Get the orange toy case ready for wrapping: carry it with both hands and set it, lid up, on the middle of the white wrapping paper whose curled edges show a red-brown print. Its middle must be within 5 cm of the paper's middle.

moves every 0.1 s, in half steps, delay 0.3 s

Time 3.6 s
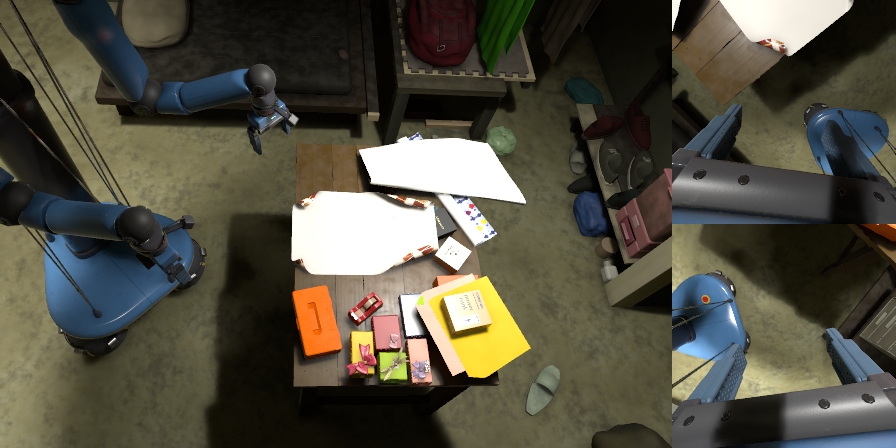C561 R425806387512599505571495430094e343768405 L480808487510599497428505431094e398776494

hold
R505494496498500499500 L505496496501502498500
R514484492498498496493 L514490492504504498493
R530466483494496491500 L528478485506506494500
R549448472489494484483 L547464475510510492482
R561434463487492480500 L558452464512514489500
R569424458485490479477 L563444457514514485477
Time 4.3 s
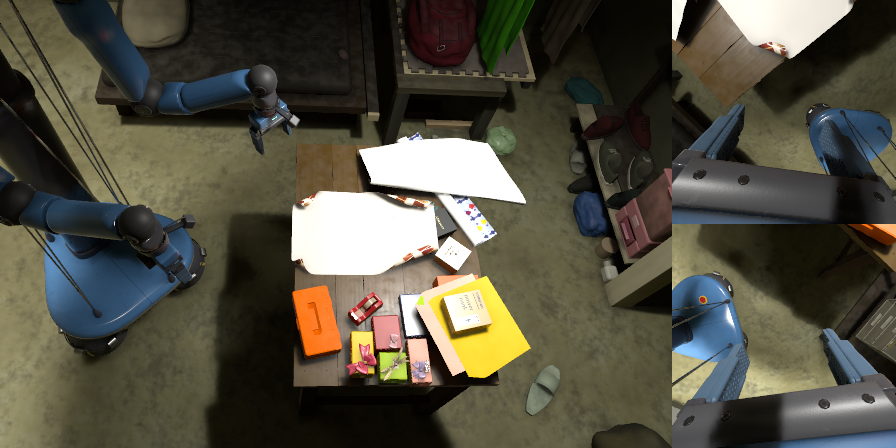C561 R428802386515599503572491431087e345767405 L483805485513599499427508433087e401775493

R573420456483490478500 L561438451514514485500
R572420458483492478472 L557434446514514485472
R572420460483492478500 L553430441514514485500
R573418459484490476475 L551426438512514484475
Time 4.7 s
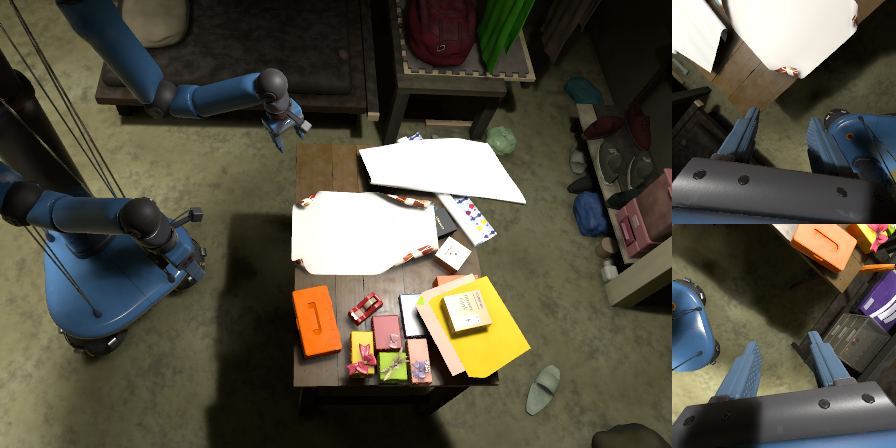C561 R443787377531595494574472438050e354761402 L496793476522597507421522442050e413771487

R572418458484490476500 L545424436512514484500
R571418459483490478486 L540422433511514486486
R571418459483490478500 L537420431510512485500
R569420461486492477500 L529418431510512485500
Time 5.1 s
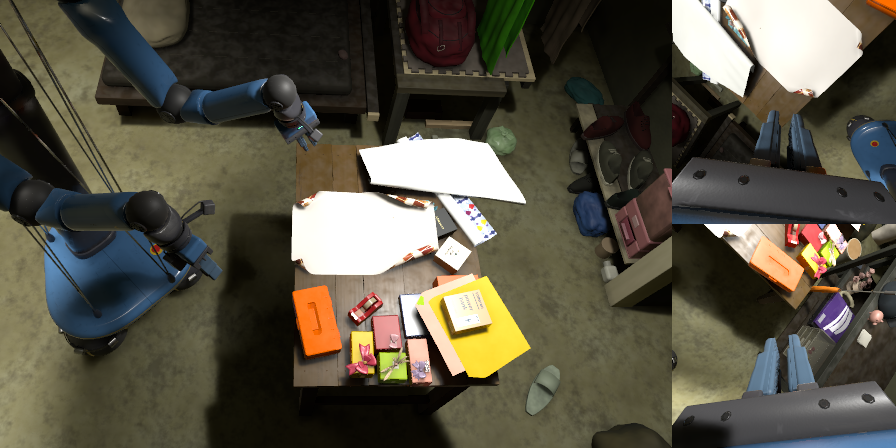C561 R457771369546588487572455447011e361755399 L507780465533594513419535452011e421766480

R568420460486492477500 L523416429510512485500
R567420462483490478500 L519416429510510485500
R566420463483490478500 L514414429508510484500
R566422463485492479500 L509414430507510485500
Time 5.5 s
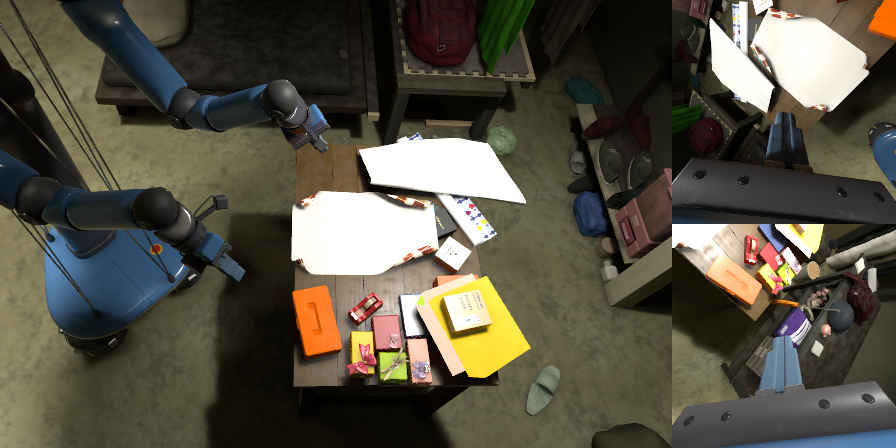C561 R473754360560577481566438457000e369745395 L514762449544588517420547464000e429758470

R566422463486492477500 L503412431507510485500
R565424465486492477500 L499412431507510485500
R563424464485492479500 L493412432505508484500
R562424466485490479500 L488412433504508486500
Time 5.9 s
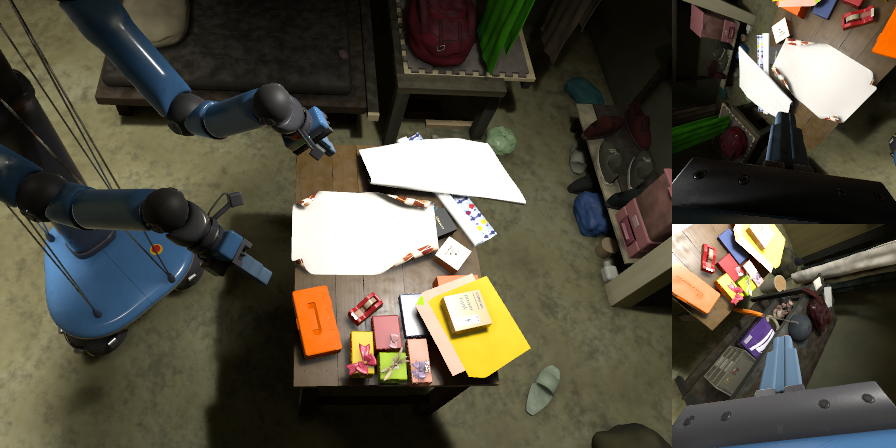C561 R490734351575562477556422472000e377731389 L517741432556580518424559474000e434746455

R558428468487490480500 L485414438503508488500
R554434470488492481500 L483420444503506488500
R543446477491494485500 L484438457504506490500
R528464485494496491500 L488458474502504494500
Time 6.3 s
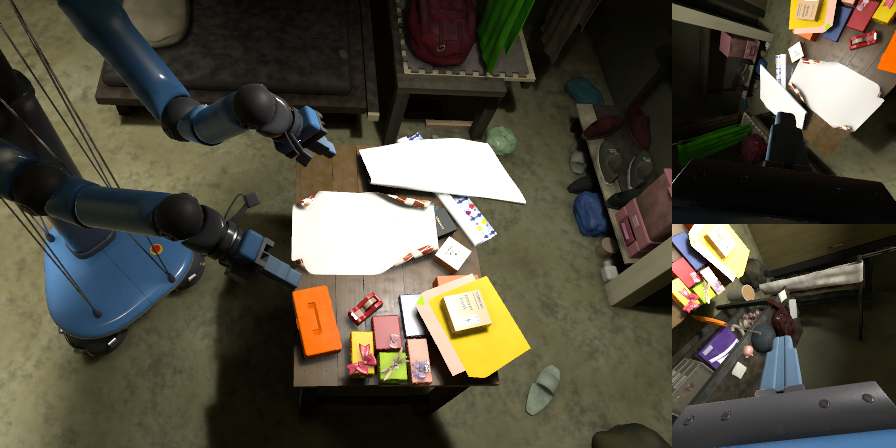C561 R504718343585547476545412484000e383715385 L515722417566573517429568481000e435736444

R514482492496498495500 L493478489
L498490496
R501500503
hold
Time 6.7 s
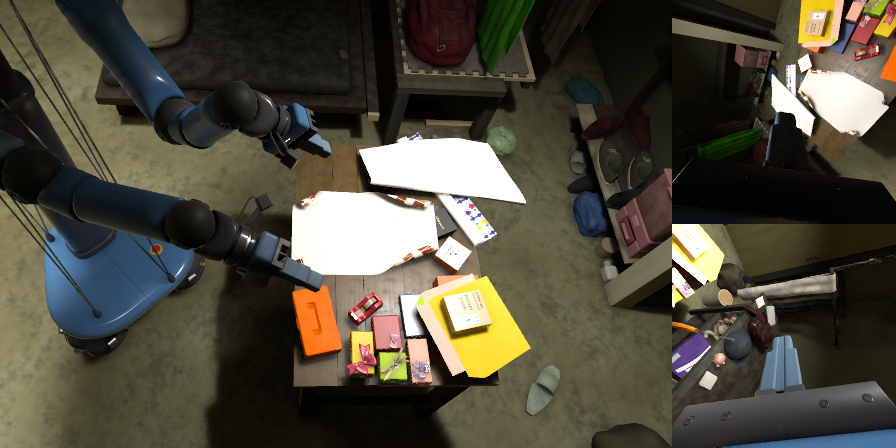C561 R510710339589540477538408490000e385703383 L512712410570570517432572484000e434731439

hold
R500502500 L497502501501500498500
R499508502e500510500 L497508501e497512501
R499514502e500520500 L500516500e500518500
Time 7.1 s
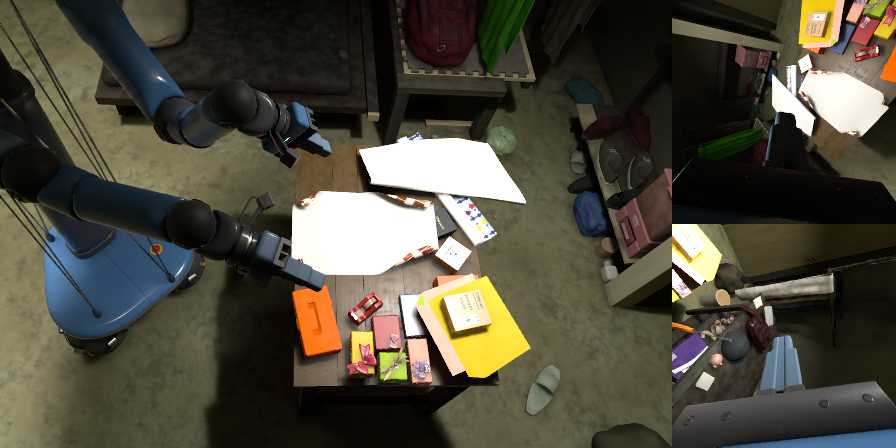C561 R511710339589539477538408490000e386702383 L512711410570570517432572484000e434730438

R500524500e500528500 L502524501e502526501
R500532500e500532500 L502532501e502532501
R500540500e500540500 L500540500e499538502
R500546500e500544500 L498546499e499544502
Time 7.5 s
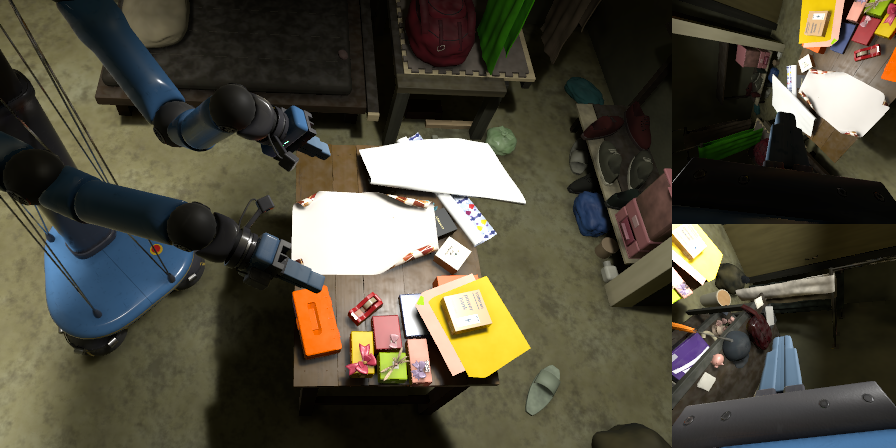C561 R510712339589539477538408490000e386704383 L512714410570569517433572484000e433732438

R500552500e500548500 L498552499e498550503
R497548501e500548500 L500548500e499548502
R497542501e500544500 L499542502e500542500
R500538500e500540500 L499538502e500540500
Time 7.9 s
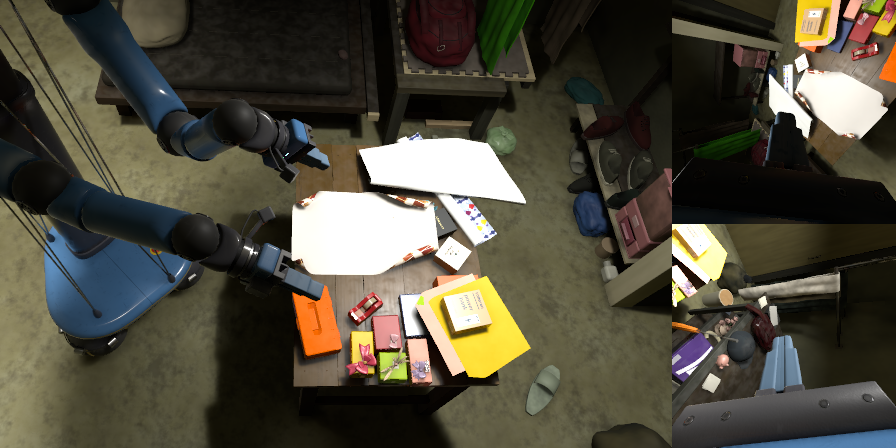C561 R511724339589539477538408490000e386715383 L512726410570569517433572484000e433744438

R500540500e500540500 L499538502e500540500
R499542502e500542500 L500540500e500540500
R499538502e500540500 L500538500e500538500
R500536500e500538500 L500536500e500538500
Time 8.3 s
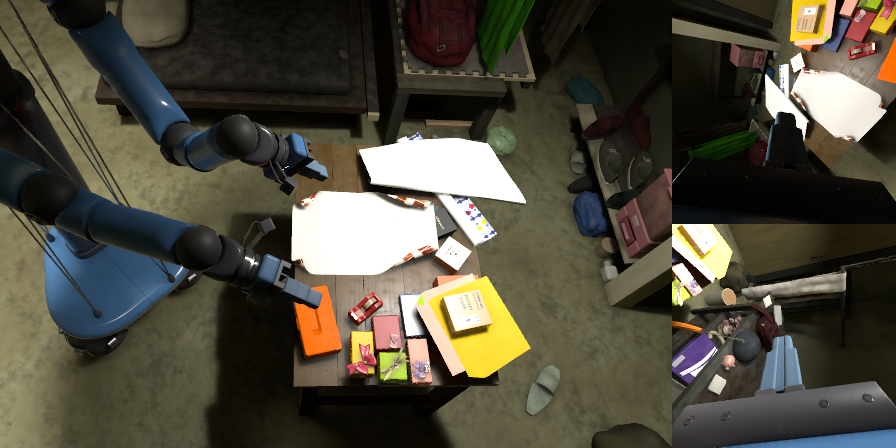C561 R511732339589539477538408490000e385722383 L512734410570569517433572484000e433751438

R500538500e500540500 L498538499e500540500
R500542500e500544500 L497542501e500544500
R499540502e500544500 L499542502e500542500
R499542502e500544500 L500542500e502542501
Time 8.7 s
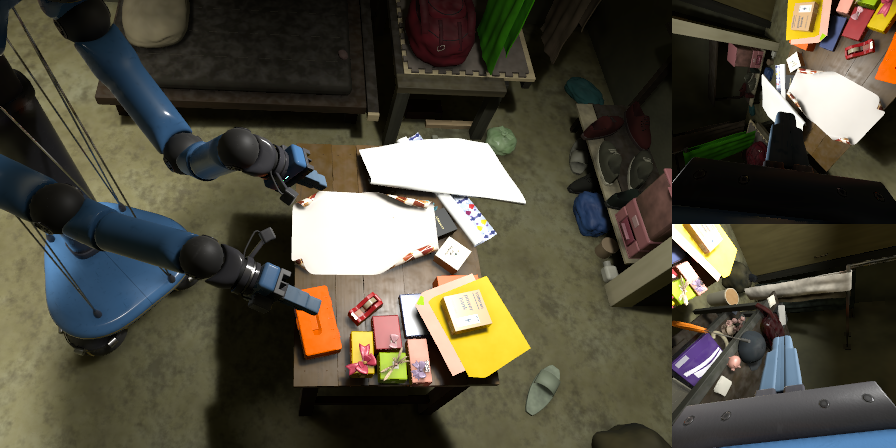C561 R511741339589539477538408490000e385731383 L512742410570569517433572484000e433760438

R500544500e500544500 L500542500e500542500
R500544500e500544500 L500544500e500544500
R498542499e500544500 L500544500e500544500
R498538499e500542500 L499538502e500540500
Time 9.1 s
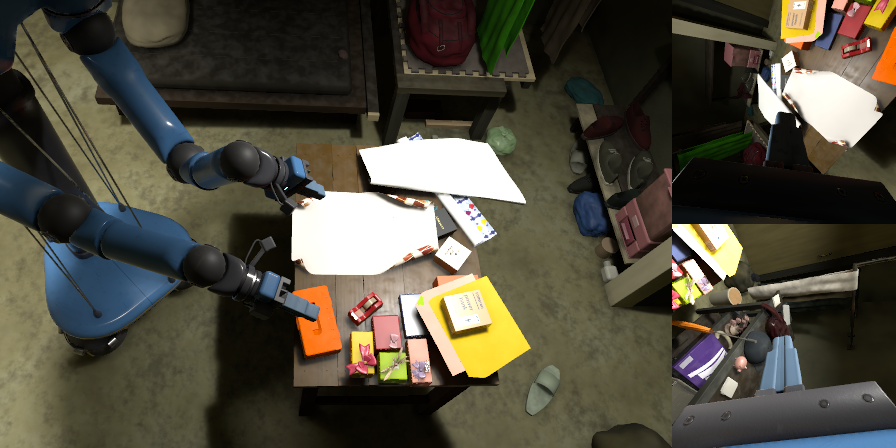C561 R511752339589539477538408490000e385743383 L512753410570569517433572484000e433772438

R500538500e500540500 L499538502e500540500
R499542502e500542500 L499542502e500542500
R499540502e500542500 L500540500e500540500
R500538500e500540500 L500538500e500540500
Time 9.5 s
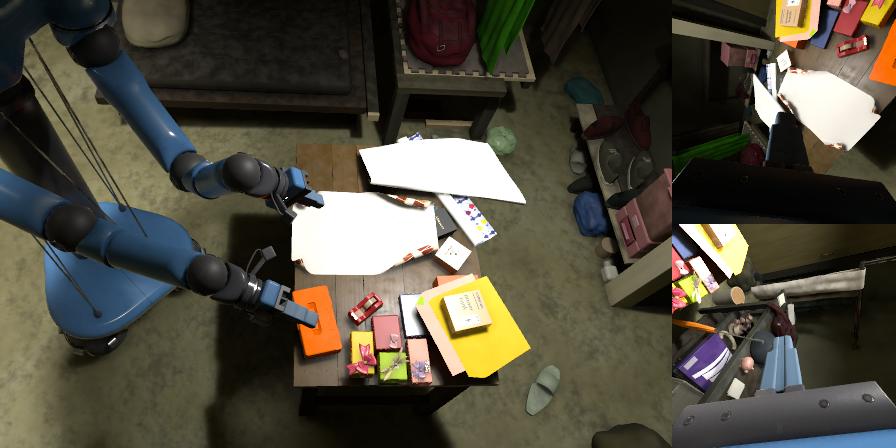C561 R511759339589539477538408490000e385750383 L512761410570569517433572484000e433779438

R500540500e500540500 L498540499e500540500
R499540502e500542500 L498540499e500540500
R499538502e500540500 L500538500e500540500
R500540500e500540500 L499538502e502540501
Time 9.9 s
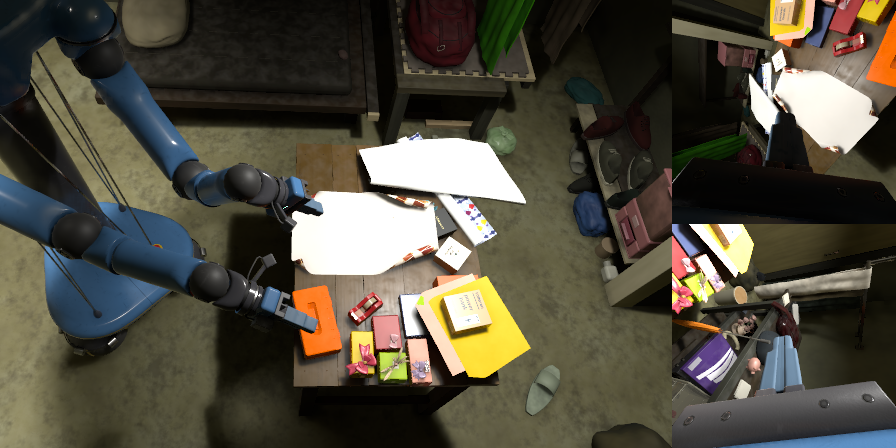C561 R511769339589539477538408490000e385759383 L512771410570569517433572484000e433788438

R500538500e500540500 L499538502e502540501
R500532500e500538500 L500534500e503536499
R500524500e500534500 L500526500e504530498
R499518502e500524500 L499518502e503522499
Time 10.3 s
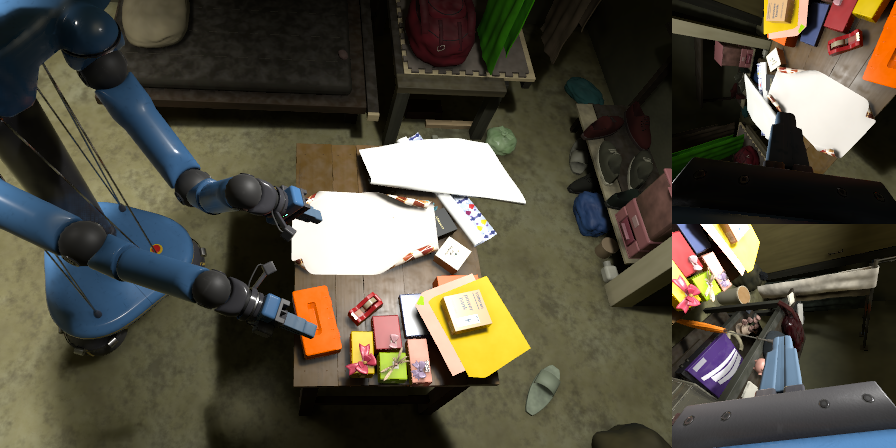C561 R511778339589539477538408490000e385768383 L512779410570569517433572484000e433797438

R499508502 L497510501
hold
hold
hold
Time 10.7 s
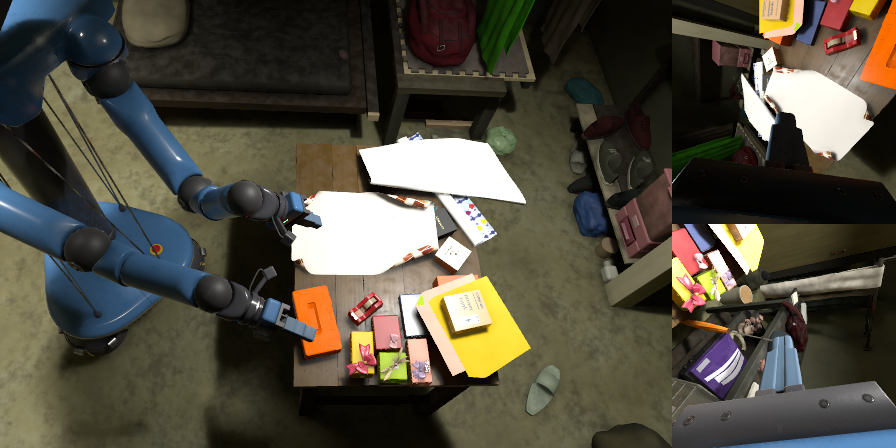C561 R511783339589539477538408490000e386775383 L512785410570569517433572484000e434803438

hold
R498502499 L500502500
R498508499e500510500 L500506500e502508501
R500514500e500516500 L500514500e503516499
R500522500e500524500 L500522500e502524501
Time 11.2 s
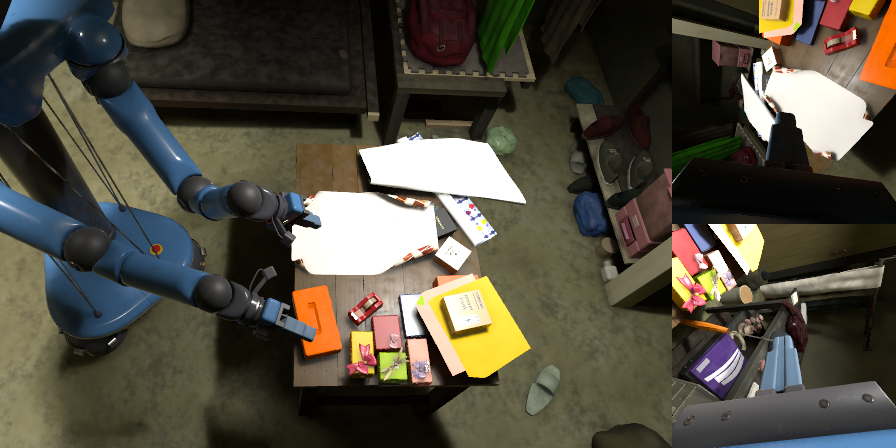C561 R510783339589539477538408490000e386776383 L512785410570569517433572484000e433804438

R500530500e500532500 L500530500e502532501
R500538500e500540500 L499538502e500540500
R500546500e500546500 L499546502e499546502
R500550500e499548502 L500552500e498548503
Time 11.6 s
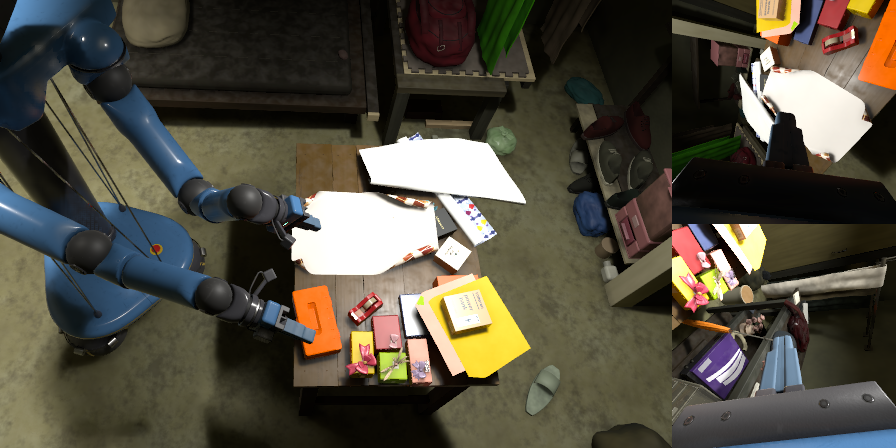C561 R510787339589539477538408490000e386779383 L512789410570569517433572484000e433807438

R499552502e499548502 L500552500e498548503
R499544502e500544500 L500544500e499542502
R500540500e500540500 L500538500e500540500
R500540500e500540500 L500538500e500540500
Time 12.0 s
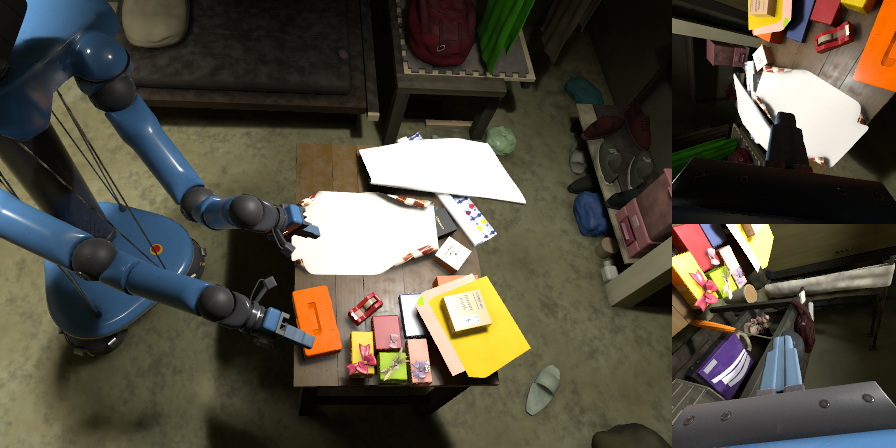C561 R510798339589539477538408490000e386788383 L512800410570569517432572484000e433817438

R500542500e500542500 L500540500e500542500
R500542500e500544500 L500542500e500542500
R499542502e500544500 L499544502e500544500
R499538502e500542500 L497540501e500542500
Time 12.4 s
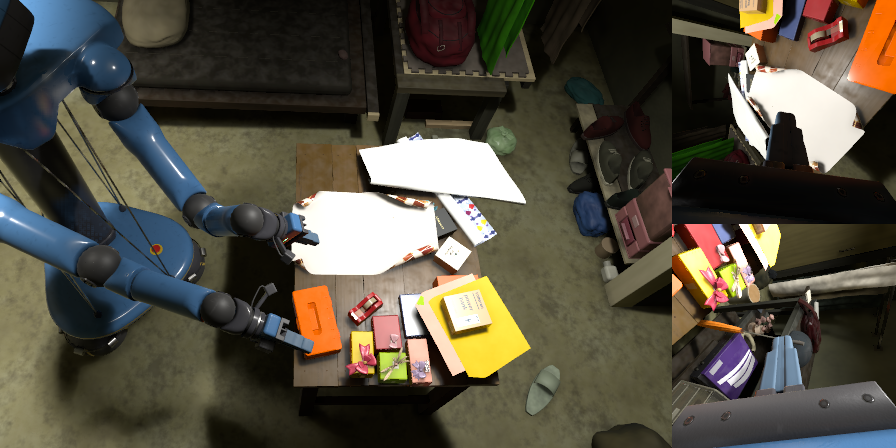C561 R511807339589539477538408490000e385798383 L512809410570569517433572484000e433826438

R500542500e500542500 L498540499e500542500
R500544500e500544500 L500542500e500542500
R498540499e500544500 L500542500e502542501
R500540500e500544500 L500542500e500542500
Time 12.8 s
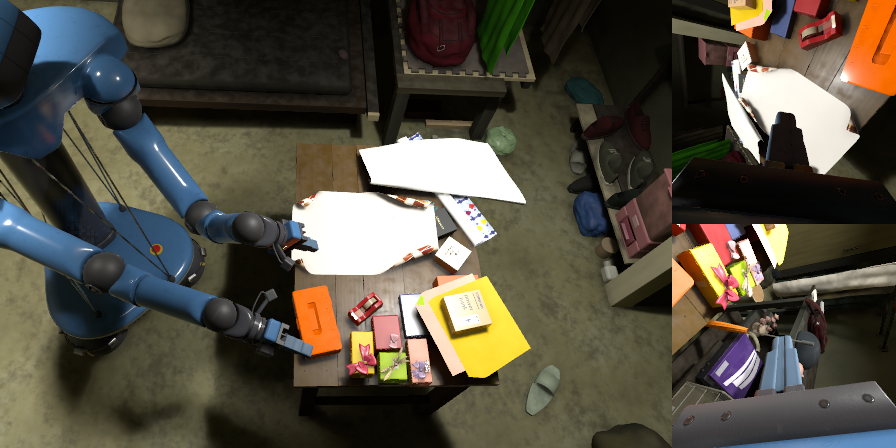C561 R511818339589539477538408490000e386810383 L512820410570569517433572484000e433838438

R500542500e500544500 L499542502e500544500
R499544502e500544500 L499542502e500544500
R499542502e500544500 L500542500e499542502
R500540500e500540500 L500538500e500540500
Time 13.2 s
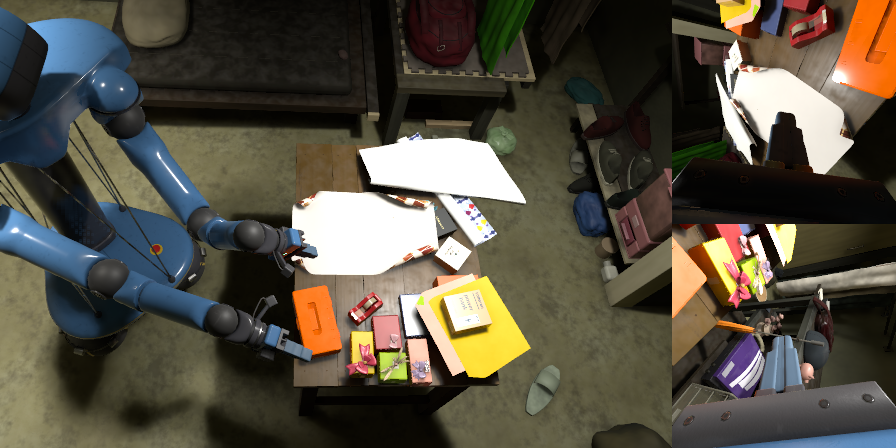C561 R511827339589539477538408490000e385819383 L512829410570569517433572484000e433848438

R500542500e500542500 L500542500e500542500
R500540500e500542500 L500542500e500542500
R500540500e500544500 L500542500e500542500
R500542500e500544500 L499542502e500544500
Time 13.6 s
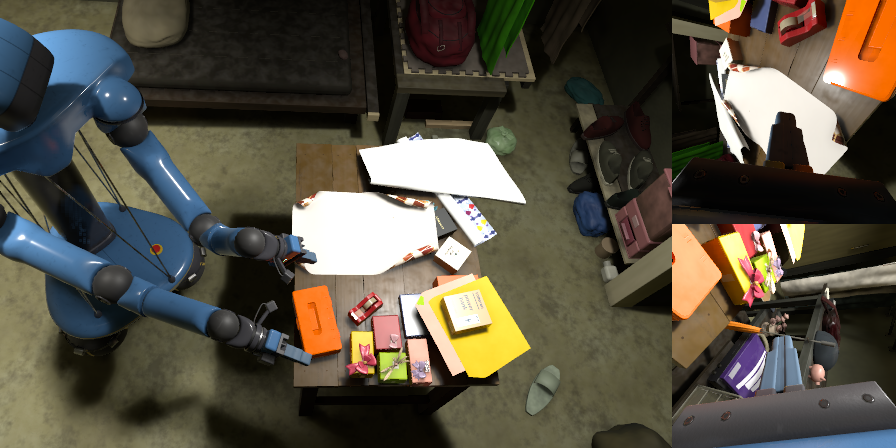C561 R511837339589539477538408490000e385828383 L512838410570569517433572484000e433857438

R500544500e500546500 L497544501e500544500
R500544500e500546500 L500544500e500544500
R499542502e500546500 L500542500e500544500
R499538502e500542500 L500538500e503540499
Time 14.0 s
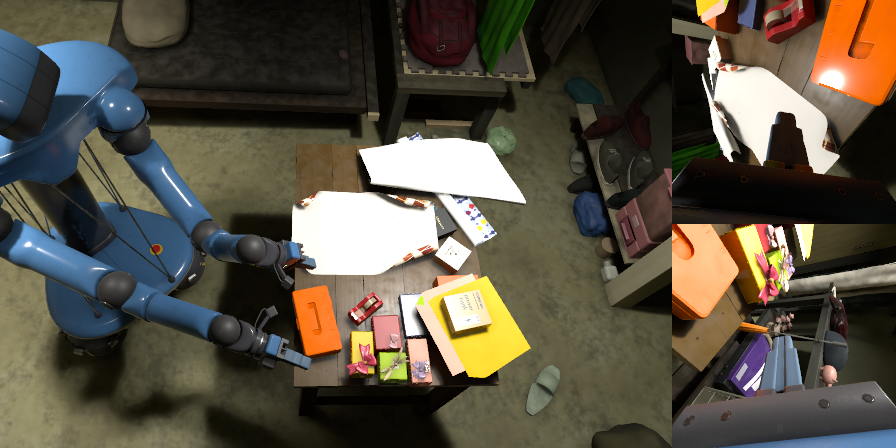C561 R511846339589539477538408490000e386838383 L512848410570569517433572484000e433867438

R500530500e500536500 L500530500e504534498
R500520500e500526500 L500522500e503524499
R498512499e500516500 L497512501e500514500
L497504501
